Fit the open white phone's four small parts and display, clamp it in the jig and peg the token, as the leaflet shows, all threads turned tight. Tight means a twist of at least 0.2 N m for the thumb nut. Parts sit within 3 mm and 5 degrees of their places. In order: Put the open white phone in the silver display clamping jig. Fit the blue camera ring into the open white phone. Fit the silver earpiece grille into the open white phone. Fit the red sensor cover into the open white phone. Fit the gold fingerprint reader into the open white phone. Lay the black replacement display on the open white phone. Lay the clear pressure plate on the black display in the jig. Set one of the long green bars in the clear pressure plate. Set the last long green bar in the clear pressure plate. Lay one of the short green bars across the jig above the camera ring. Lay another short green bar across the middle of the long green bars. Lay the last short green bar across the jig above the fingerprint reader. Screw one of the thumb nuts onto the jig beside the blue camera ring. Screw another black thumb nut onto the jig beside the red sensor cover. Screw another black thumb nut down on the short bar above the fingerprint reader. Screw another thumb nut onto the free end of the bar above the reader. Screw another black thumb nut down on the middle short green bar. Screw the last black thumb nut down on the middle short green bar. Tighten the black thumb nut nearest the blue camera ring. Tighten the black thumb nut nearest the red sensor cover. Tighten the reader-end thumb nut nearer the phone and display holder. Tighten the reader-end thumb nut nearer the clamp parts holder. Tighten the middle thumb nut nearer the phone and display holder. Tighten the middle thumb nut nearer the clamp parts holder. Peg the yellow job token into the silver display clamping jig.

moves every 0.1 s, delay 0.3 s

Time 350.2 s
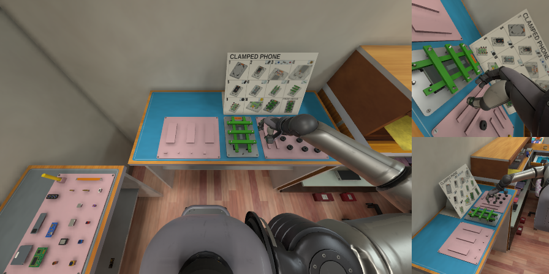C559 R569626330502600499471502596034t513517605i520563605m505563605r492534555e609572243 E500559

R551512508501483500500
R538519506500487500500
R526524505500491500500
R516528503500494500500
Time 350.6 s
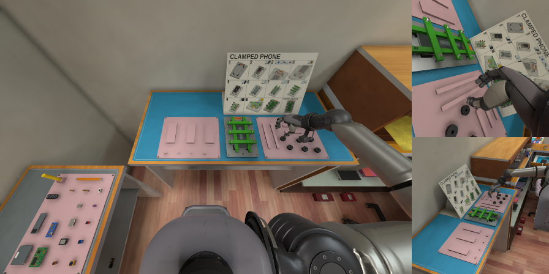C559 R589628333500600500451500587034t513517605i520563605m505563605r492534555e609572242 E500559

R509530501
R504527500
R502522500
R500514500
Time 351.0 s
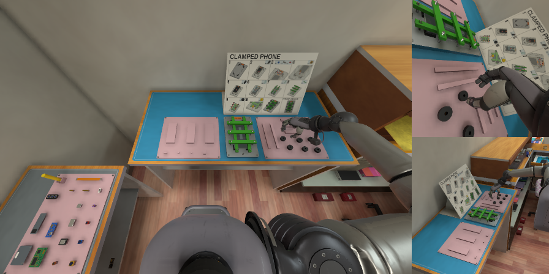C560 R597636335500600500444500583034t513517605i520563605m505563605r492534555e609572246 E500559

hold
hold
hold
hold
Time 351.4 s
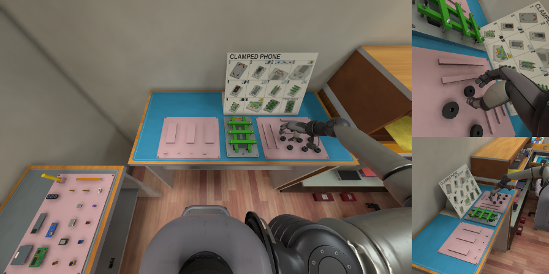C560 R597642335500600500444500583034t513516605i520563605m505563605r492534555e609572248 E500559

R498503499500502500500
R498508499500504500500
R498511499500506500500
R498512499500507500500t500505500i500495500m500496500
R498508500t500506500
Ri500494500m500496500
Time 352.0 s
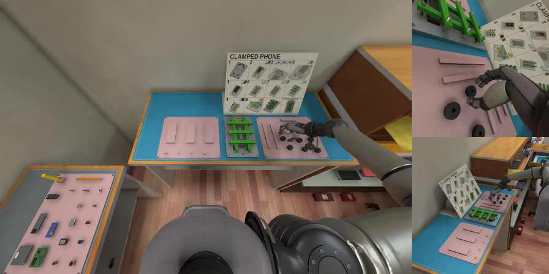C559 R597644335500600500446500584034t513516605i520563605m505563605r492534555e609572248 E500559

Rt500505500i500494500m500496500
R499500500t500505500i500494500m500496500
Rt500499500i500499500m500496501
R499499500m500496500
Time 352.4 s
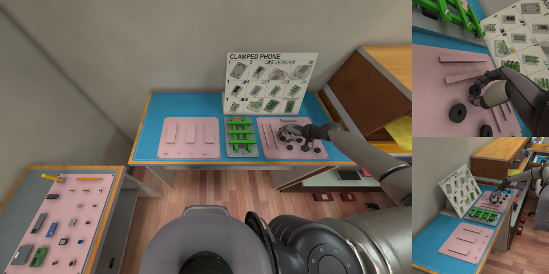C559 R597647335500600500450500587024t513522605i520557606m505559605r492534555e609573248 E500559

R499495500t500503499i500497499m500500499
R499491500t500510498i500494499m500499499r500500499
R499487500t501515496i499492498m500497498r500500497
R499486499t501513497i499493498
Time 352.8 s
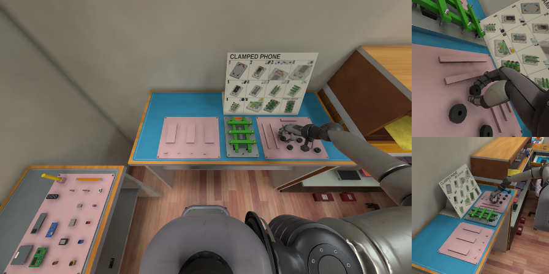C559 R597647335500600500450500587022t513521605i520556606m505555606r492534555e609573248 E500559

Rt502512497m500495499
R499494500i499492498r500500498
R499497500r500500498
R499498500500501500500t502513497m499495498r500500498
